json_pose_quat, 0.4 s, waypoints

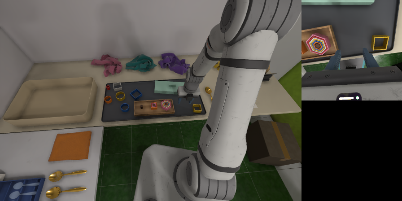R 461 40 891, 0 0 -100, 18 -98 0, 56. Camera -7 163 1559, 55 10 -83, 18 -98 0
{"arm": {"position": [0.461, 0.040, 0.891], "rotation": [0.001, -0.996, -0.090, -0.002], "gripper": 0.056}}

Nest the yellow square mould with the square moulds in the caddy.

{"arm": {"position": [0.475, -0.053, 0.866], "rotation": [-0.001, -0.998, -0.068, -0.002]}}
